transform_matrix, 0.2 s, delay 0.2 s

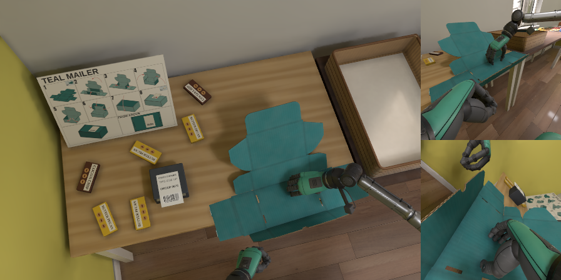R 560 101 818, 14 3 -99, -9 100 2, 51, tips 14 14 124, 21 80 125, 4 79 125, -12 80 122, -28 82 109. L 325 256 838, -5 -55 -84, -98 17 -5, 0, tips 14 -44 124, 21 -52 126, 4 -52 124, -12 -51 122, -27 -53 109. Base. Camera 252 442 2121, 37 -2 -93, -5 -100 0
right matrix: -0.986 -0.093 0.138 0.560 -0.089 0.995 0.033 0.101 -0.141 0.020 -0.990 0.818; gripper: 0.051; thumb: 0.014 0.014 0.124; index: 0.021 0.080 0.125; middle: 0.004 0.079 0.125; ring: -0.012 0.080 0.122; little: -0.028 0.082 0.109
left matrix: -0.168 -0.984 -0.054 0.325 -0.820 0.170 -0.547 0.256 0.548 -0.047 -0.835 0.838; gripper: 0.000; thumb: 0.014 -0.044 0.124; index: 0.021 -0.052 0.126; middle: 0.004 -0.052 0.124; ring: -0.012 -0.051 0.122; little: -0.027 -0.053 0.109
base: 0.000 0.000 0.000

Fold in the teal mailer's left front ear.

right matrix: -0.987 -0.093 0.130 0.559 -0.089 0.996 0.031 0.099 -0.133 0.019 -0.991 0.802; gripper: 0.036; thumb: 0.018 0.019 0.124; index: 0.021 0.079 0.126
left matrix: -0.104 -0.992 -0.067 0.327 -0.828 0.124 -0.547 0.256 0.551 -0.002 -0.834 0.835; thumb: 0.015 -0.047 0.123; index: 0.021 -0.049 0.125; middle: 0.004 -0.053 0.124; ring: -0.012 -0.052 0.122
